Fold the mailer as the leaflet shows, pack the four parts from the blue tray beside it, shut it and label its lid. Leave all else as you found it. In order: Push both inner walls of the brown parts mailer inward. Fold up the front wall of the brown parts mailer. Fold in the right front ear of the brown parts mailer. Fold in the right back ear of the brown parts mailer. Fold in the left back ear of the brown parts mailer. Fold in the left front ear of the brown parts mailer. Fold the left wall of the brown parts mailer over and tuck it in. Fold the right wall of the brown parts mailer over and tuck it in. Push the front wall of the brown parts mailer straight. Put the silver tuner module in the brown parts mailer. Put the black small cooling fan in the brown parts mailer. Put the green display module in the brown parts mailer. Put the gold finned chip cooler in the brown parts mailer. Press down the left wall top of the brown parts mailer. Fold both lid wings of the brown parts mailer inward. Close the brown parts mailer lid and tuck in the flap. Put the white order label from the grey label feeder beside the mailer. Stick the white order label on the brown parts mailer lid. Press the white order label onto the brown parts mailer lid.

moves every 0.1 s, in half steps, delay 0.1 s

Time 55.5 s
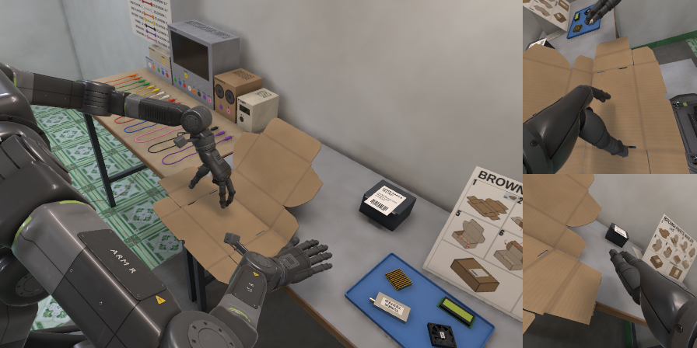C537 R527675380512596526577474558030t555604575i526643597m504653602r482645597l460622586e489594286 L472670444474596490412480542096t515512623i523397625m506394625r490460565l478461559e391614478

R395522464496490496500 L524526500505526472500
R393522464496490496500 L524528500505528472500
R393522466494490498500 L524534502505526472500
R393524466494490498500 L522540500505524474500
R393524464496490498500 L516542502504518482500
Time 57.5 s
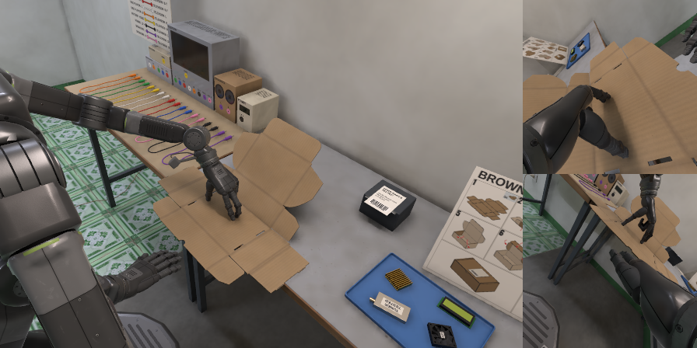C537 R438701386512597519550478584030t555604575i526643597m504653602r482645597l460622585e465633294 L481682445504600499425504566096t516513623i523396625m507396625r490460566l478461559e390622472

R533488541 Lm498491500
R527472527 L498530498t498496501m498491499
R516458514 Lt498495501
R514452508r500501500 Lt498494501
R516450510r499502498 Lm499498500
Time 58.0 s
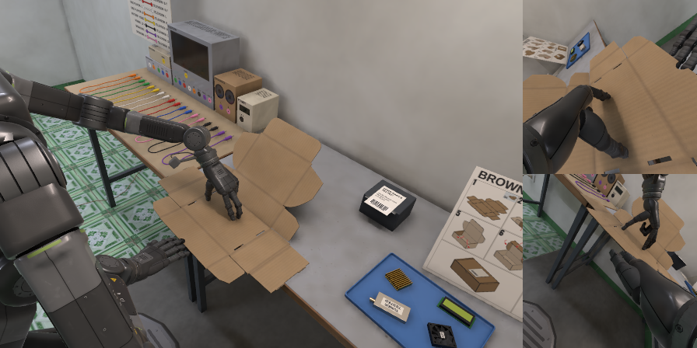C537 R442697395511597519550478584030t555604575i526643597m504653603r483642600l460622585e467636299 L481682445503600499425503566096t515513622i523396625m506389625r490460566l478461559e390622472

R520450514498500502500r499503497 Lt498494501m499499500
R524452517496500502500m501503497r499501498e520500524 Lm499501500
R528454523496500502500r499503496 Lm500502501
R535460527494500502500r498504495 Lt498495501i501498499m500503501
R539464531494500504500m500507492r498505493 Lm500504502
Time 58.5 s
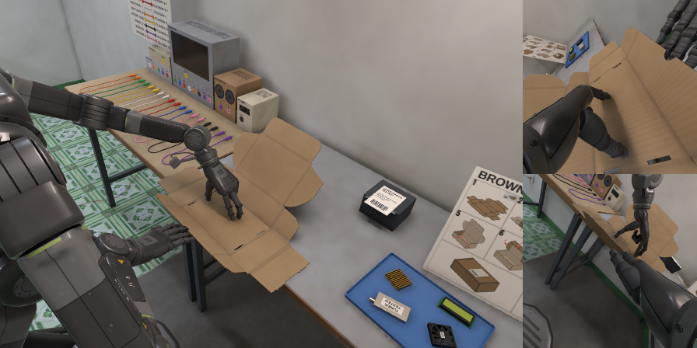C537 R445685398510598516550481584028t555604575i526643597m505649607r483641602l460622586e472633301 L481683445502600499425502566096t515513622i523396625m505388624r490460566l478461559e390622472

R545472535492500506500m500507492 Li501497499m500505502
R551480541490500506500m500507491r499505493 Li501496499m500506502
R555492545488500506500m500508490r500505494 Li501495498m500507502
R551500539490500506500m499507491r500503496 Li500498499m501507502
R516496496492500504500m499506491e512498518 Li499500500m501508502
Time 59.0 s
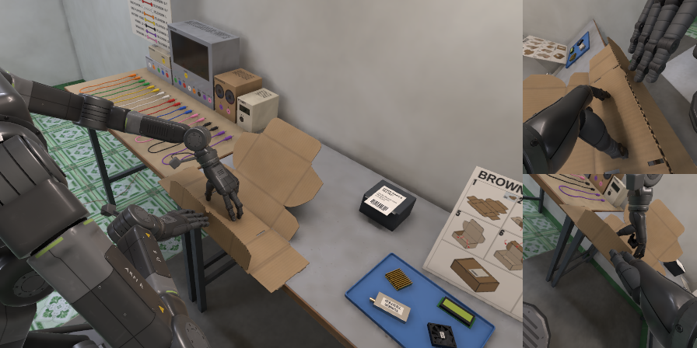C537 R456679407504600507551492586029t555604575i526643597m506652604r482645597l460622585e480632311 L481683445503600499425503566096t515514622i524393624m506389624r490460566l478461559e390622472

R479490448m498504493e498492478 Lm501509502
R476500410m497500498r501499501e493474438 Lm500510502
R502514398m497500499e498450418
R534520399502498500500m498503494e510422414 Li500501500m500511502
R556516407504492500500m500502497 Lm501512502
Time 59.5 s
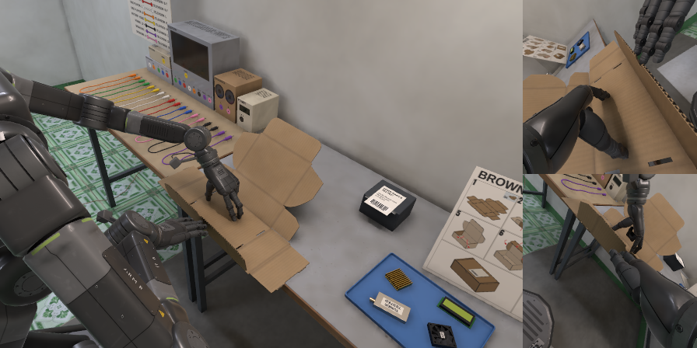C537 R454679393503600505550494586030t555604575i526643597m504653603r483645597l460622585e481624299 L481683445503600499425503566096t515514622i523393624m506390624r490460566l478461559e390622472

R570514415504490500500m501500499 Lm501512503
R576512420504488500500 Lm501513503
R578510422504488498500m501500500
R577510428504490498500m500499500 Lm501514503
R549508453502494500500 Lm501515503
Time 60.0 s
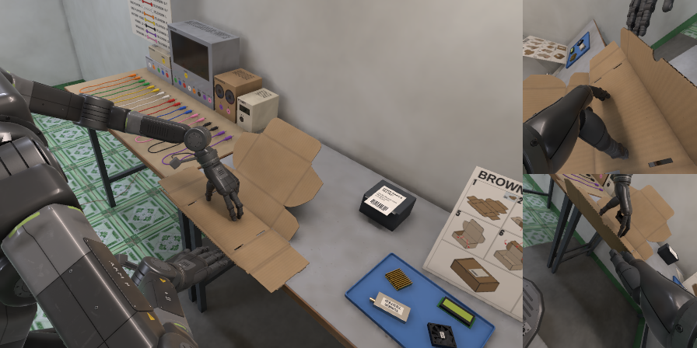C537 R473682370504599509541490590029t555604575i526643597m504651606r483645597l460622585e485590280 L482683445503600499425503566096t515514622i523394624m506390624r490460566l478461559e390622472

hold
R504502498m500505494 Lt497493501m501516503
Rm500506493
Lm501517503
Lm501518503
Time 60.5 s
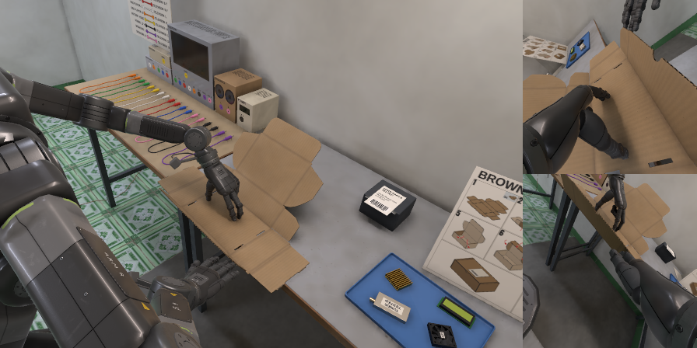C537 R477682366504599510540489591028t555604575i526643597m504649607r483645597l460622585e485587280 L482683445503600499425503566096t515514622i523394624m506390625r490460566l478461559e390622472

R506504498 Lt497493502
R508508498 Lm501519503
R508508498 Lm501519503
hold
Lt498493501m501519502
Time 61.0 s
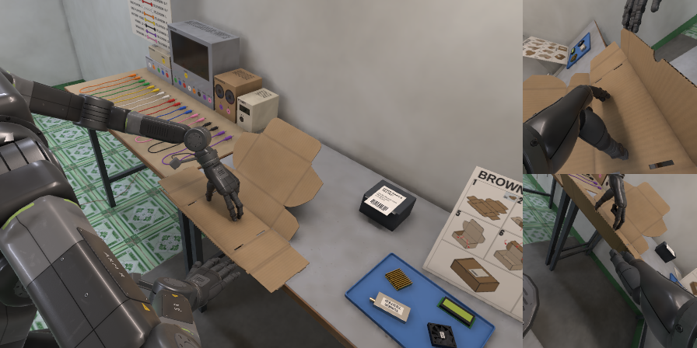C537 R477683366504599510540489591028t555604575i526643597m504650606r483645597l460622585e485588280 L482682444504600498425504566096t515515622i523394624m506392625r490460566l478461559e390622472

hold
hold
Rt500500501i501498502m500501499 Lt497493501
Rt500494507i501492509m500472518r500488511l500498502 Lm501518502
Rt495487514i502479518m500418515r503439524l503476516
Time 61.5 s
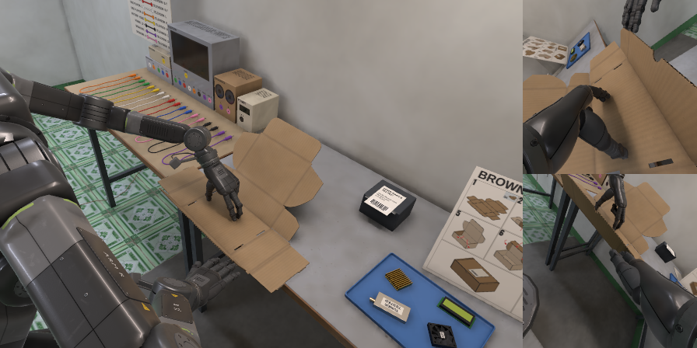C537 R477683366504599510540489591028t556603575i527642598m504650606r483645598l460622586e485588280 L482682444503600499425503566096t515513622i523394624m507394625r490460566l478461559e390622472

Rt487481516i502474520m501394476r506400496l512432512
Rt479482512m501424440r507411452l517419477 Lt498494501
Rt484488506m501471445r503455440l513443456
Rt490494502i500492503l507482459 Lm500517502
Rt497497501m500501493l503500482
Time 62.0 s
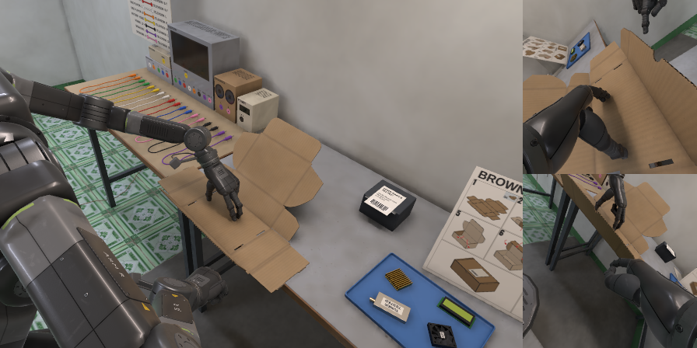C537 R477683366504599510540489591000t533581594i529614620m505540566r490537562l477536561e485588280 L482682444503600499425503566096t514513622i523394624m507394625r490460566l478461559e390622472

Rt500497501r500501496l501502494
Rl501501498
R518506502t500499500r500500499
R556512505l500500499
R582510512 Lt499494501
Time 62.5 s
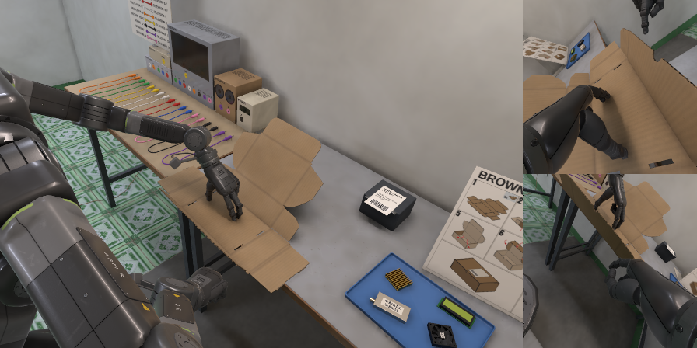C537 R479683366504599510540490591000t533578595i529610621m505540564r490538559l478538555e485588280 L482682444503600499425503566096t514513622i523394624m506394625r490460566l478461559e390622472

R579498524
R563484535 Lm500516503
R551474541498500500500
R541472545496500502500i500499501
R529472553492500504500
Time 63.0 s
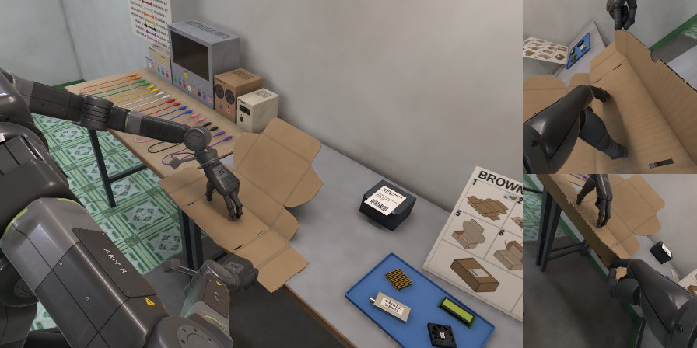C537 R496680374504600509540490591000t533578595i529609621m505540564r490538559l478538554e487589282 L482682444504600499425504566096t514513622i523394624m506394626r490460566l478461559e390622472

R517468558488500504500i499501500
R499466558484500508500 Lt500495501m500515502
R483468556480500510500i500503499
R469474555478498510500e531540561
R457484549480498508500i501503499e527544565
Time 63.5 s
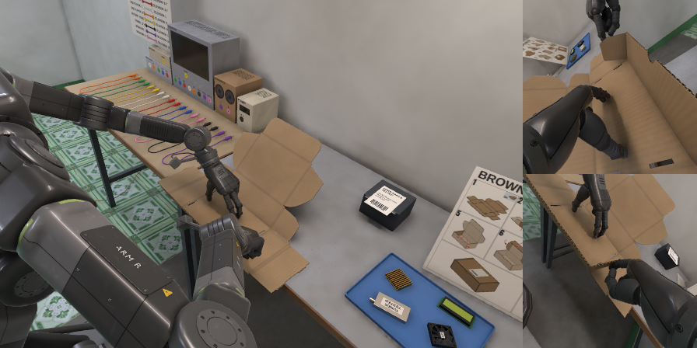C537 R496671388498600496540505592000t533578595i528609622m505540564r490538559l478538554e492595291 L482682444504600499425504566096t515513622i523394624m506395626r490460566l478461559e390622472

R451498539488500506500e517544558 Lm500514502
R443512527494500504500i501502499
R442526513
R444534505
R452542497i500499500
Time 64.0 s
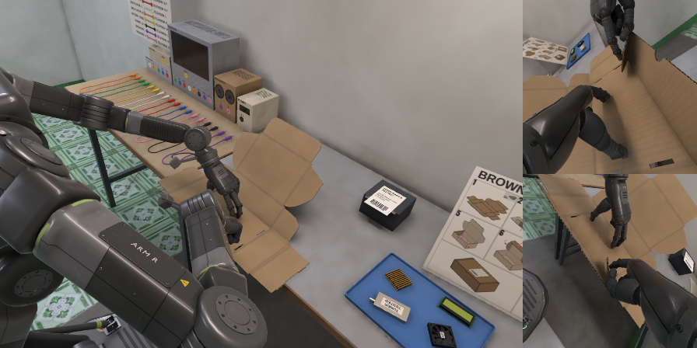C537 R481672395494599488539514591000t532579594i529611621m505540564r490538559l478538554e496604302 L482682444504600499425504566096t515513622i523394624m507395626r490460566l478461559e390622472

R476528494 Lm500513501
R526490497t500499501
R572462495500500500500i501499501 Lt500495501
R596464480504500498500 Lm500513502
R599486464510498496500
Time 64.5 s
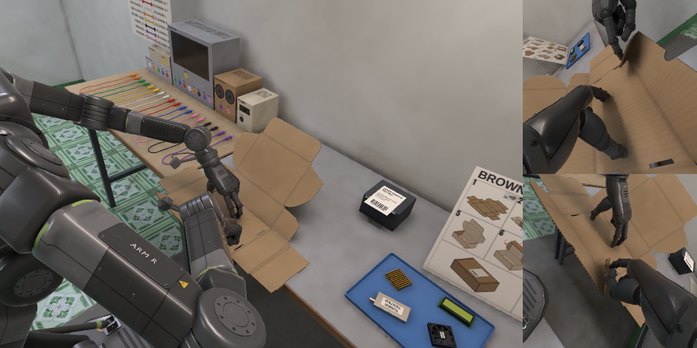C537 R485671394495599488539513591000t532578595i529611621m505540564r490538559l478538554e495604301 L482682444503600499425503566096t515513622i523394624m507394625r490460566l478461559e390622472

R601508464514492496500 Lm499512502
R604522476512484496500
R608524496506476498500
R616520510500472498500 Lt501495501
R616518518498470500500
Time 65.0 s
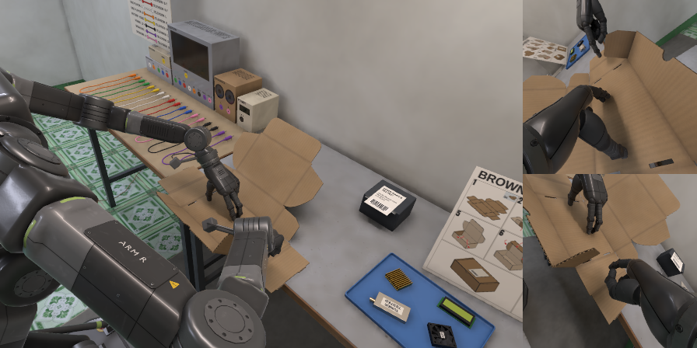C537 R511674389499600496528504596000t532578595i529610622m505540564r490538559l478538554e495595295 L482682444503600499425503566096t514513622i523394624m506394625r490460566l478461559e390622472

R616518518498470500500 Lm500512502
R614520520498470500500 Lm500512503
R607520526498474500500 Lm500511503
R593524542498482500500
R573526556498490500500e516528604
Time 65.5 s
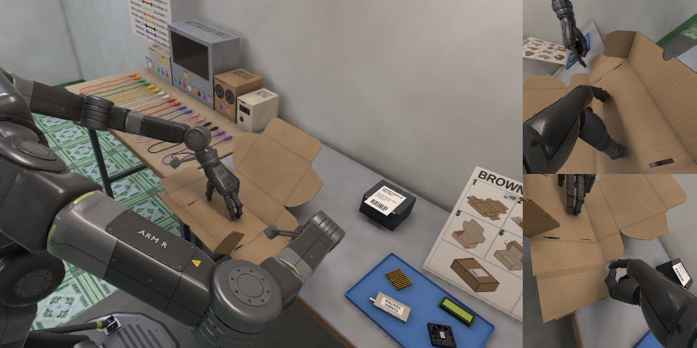C537 R539678395499600494504506600000t532578595i529610622m505540564r490538559l478538554e500602311 L482682445504600499425503566096t515513622i523394624m507394625r490460566l478461559e390622472

R549526567e512520602
R523518562e506510574 Lm499511502
R485508540e502500522
R460492511
R454476477
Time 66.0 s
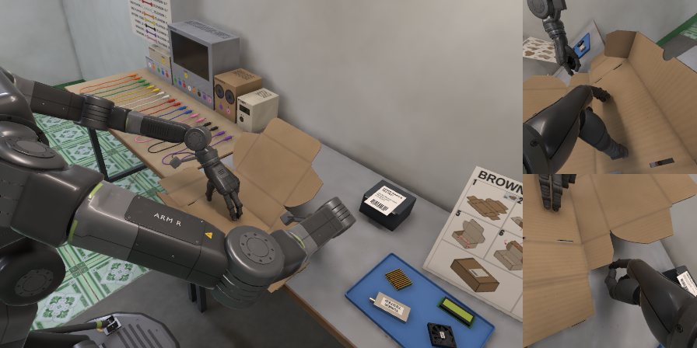C537 R544681409499600493501507600000t532578595i529610622m505540564r490538559l478538554e503607331 L482682445503600499425504566096t515513622i523394624m507394626r490460566l478461559e390622472

R453468461
R447468465 Lm499510502
R442468481i501500500
R438470501
R436476519 Lm499510502
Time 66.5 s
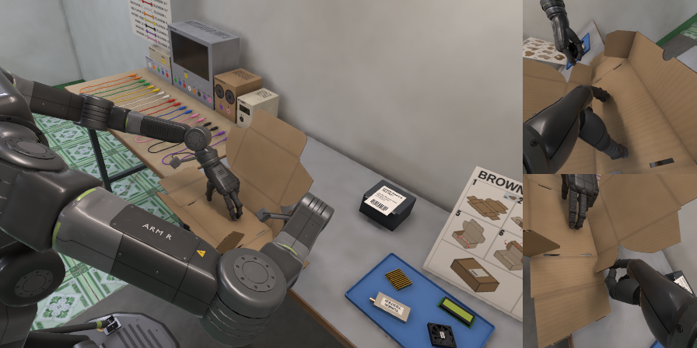C537 R530672403500600493501507600000t532578595i529610622m505540564r490538559l478538554e502601315 L482682445503600499425504566096t515513622i523394624m507394626r490460566l478461559e390622472

R441486537i501501499
R449498549e509502530
R459510557i501500499
R469522561 Lm499509502
R483532558
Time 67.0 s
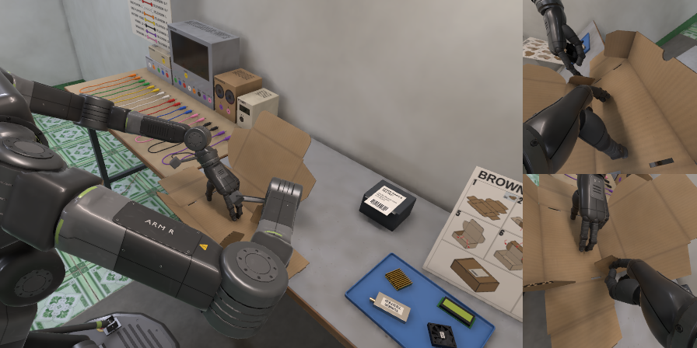C537 R516671414500600493501507600000t532578595i529609621m505540564r490538559l478538554e503600317 L482682445503600499425503566096t515513622i523394624m506394625r490460566l478461559e390622472

R493524536
R500492488
R497458452502496500500
R483442454504490500500i500501500
R472444479504482502500i499501500
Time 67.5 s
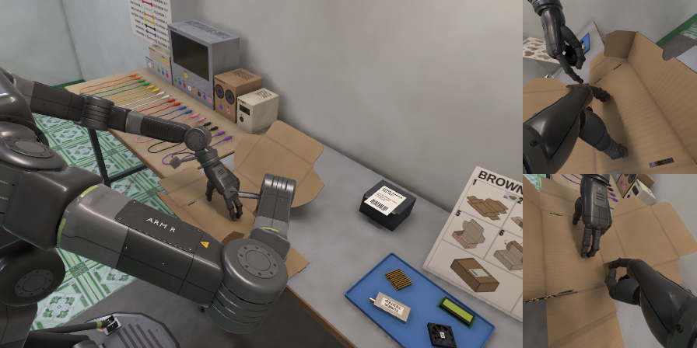C537 R513668414500600494499506600000t532578595i530609621m505540564r490538559l478538554e503601319 L482682445503600499425503567096t515512622i523394624m506394625r490460566l478461559e390622472

R478456500506474502500
R490464512508468502500 Lm499509501
R494470516510466502500
R496474516508470502500
R500486508504482502500 Lm499508502
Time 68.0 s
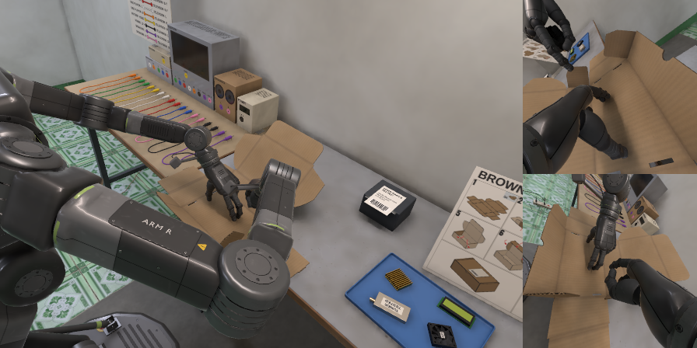C537 R507657415500600501475499597000t532578595i529610621m505540564r490538559l478538554e503598316 L482682444503600499425503566096t515512622i523394624m506394625r490460566l478461559e390622472

hold
hold
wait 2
Ri500499501
Rt500489512i499499501m500498508 Lt501496501
Rt496464528i497497503m500505534r500500501l500500501 Lm499508503
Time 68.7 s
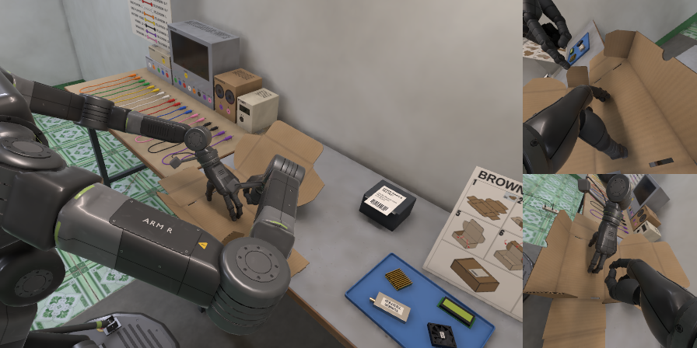C537 R507656416500600502470498595000t532577595i529610621m505540564r490538559l478538554e504598317 L482682445503600499425503566096t515512622i523394624m506394625r490460566l478461559e390622472

Rt490437531i496496503m500531555r500501503l501500502
Rt486424516i496496502m501565549r500502506l501501504
Rt486444501m501560526
Rt491469495l500501503
Rm500513499
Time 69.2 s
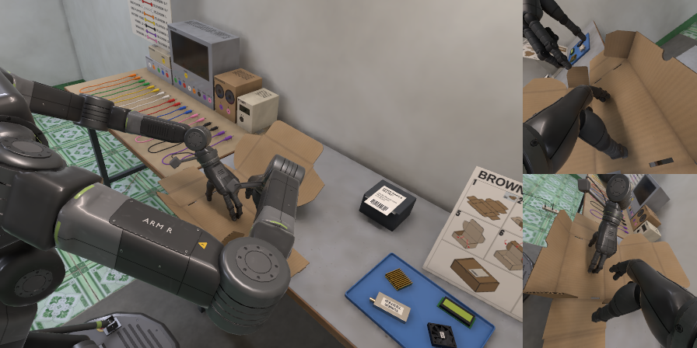C537 R507656416500600502470498595093t518495625i524606624m506599626r490539564l479538558e504598317 L482682445503600499425503567096t515512622i523394624m506394626r490460566l478461559e390622472

Rr500501501
Rm500502500r500501501 L492524502
L492506502
L490484506502498506500t502496501
L478466520502492506500t502498501m500509501
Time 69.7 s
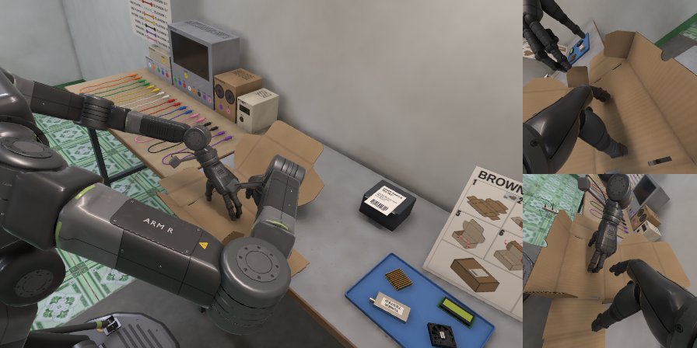C537 R508656416500600502470498595096t515488623i524606624m506607625r490540566l478539560e504598317 L481682445502600499425503566096t515509623i523394624m505395627r490460566l478461559e390622472

R496504502500496500500 L465456535502484506500t500502500m500500499e451474549
R480512514500484500500 L443466555504474506500t499504500m501494498
R465520529500470500500 L433478567504470508500m501493498
R457526537500464500500e505518562 L426486574504468508500m501495499
R455534537500464500500e503520566 L426486574504466508500
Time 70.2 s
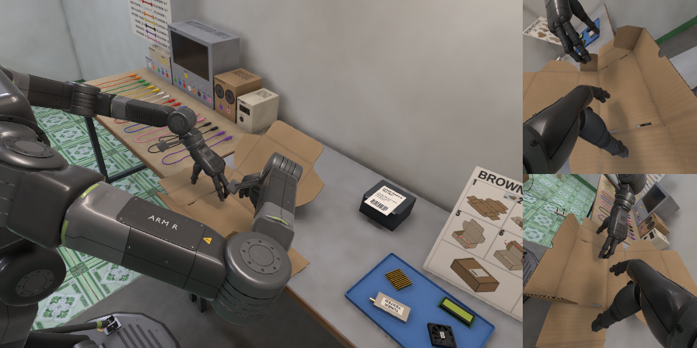C537 R503659421499600501457499590096t515488623i524606624m506606625r490540566l478539560e504600321 L468674458497600501414497551096t516512623i523394624m506395625r490460566l478461559e378617482

R455554533500472500500 L428486574504466508500
R455576527500480500500 L433486565504470508500
R462586521502490500500 L459490539502482504500
R474584513502496500500 L486498512
R486570504
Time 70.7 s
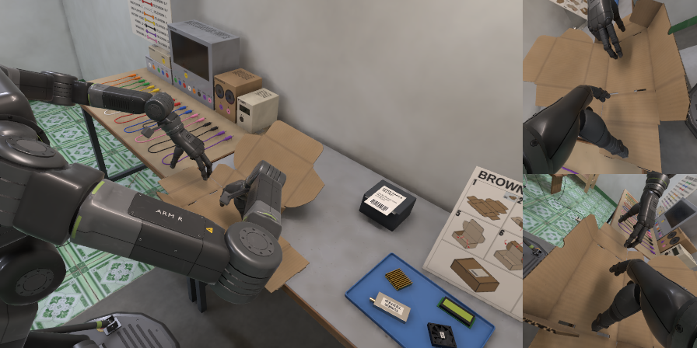C537 R492675428499600501440499580096t515488623i524606624m506606625r490540566l478539560e502608334 L453671473492600503405492530096t515512623i523394624m506394625r490460566l478461559e359613490

R494550500
R498534498
R498530496 L500500496
R500530494
hold
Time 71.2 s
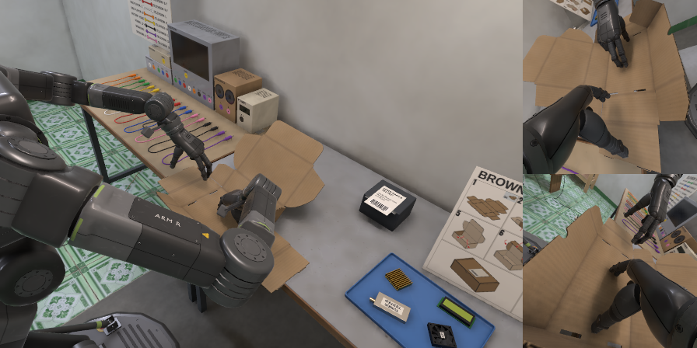C537 R490683430499600504440496580096t515485622i524606624m507604624r490540566l478539560e499614336 L453671473492600503405492530096t515512623i523394624m506394625r490460566l478461559e360613489

Rt500503501m499503501
Rt500504501
Rm499504502
Rt500505502
Rm499504502 L504502500
R500530494t500505502m499504502 L508504498
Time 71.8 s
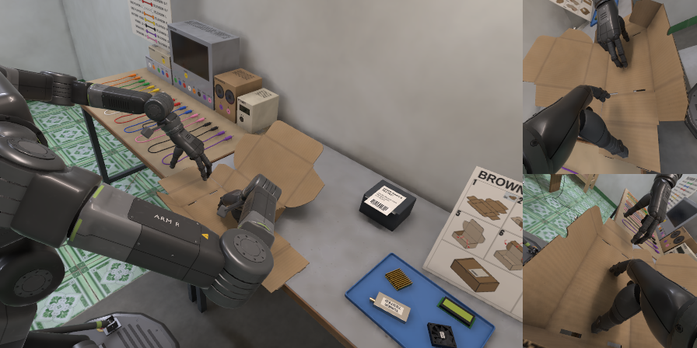C537 R491683429499600504440496580096t515486622i524606624m507605625r490540566l478539560e499614336 L453671473492600503405491530096t515512623i523394624m506394625r490460566l478461559e360613489

Rt500506502m499505501
Rm498505501 L506504500
hold
Rm498506501
Rt500506502
Lt514492502i501494498m500497500r500500501
Rt499506502m498506500 Lt543466499i501486494m500486497r500501513l500501504
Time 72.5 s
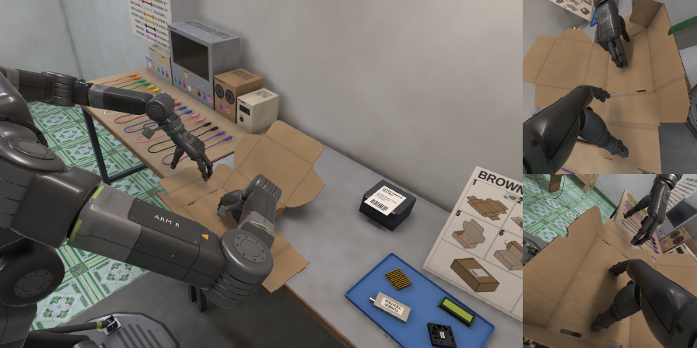C537 R491682429499600504440496580096t515487623i524606624m507605626r490540566l478539560e499614336 L453671473492600503405492530096t515512623i523394624m506394625r490460566l478461559e360613489

Rm497507500 Lt558436483i502473483m499474492r497477546l498495525
Lt542415462i503469476m498465484r493427549l488462544
Lt498415453i502478481m498469481r493397515l485425527
Rt500506502m497507499 Lt480444466m499482487r495419485l484426502
Lt482474483m500492492l489457485
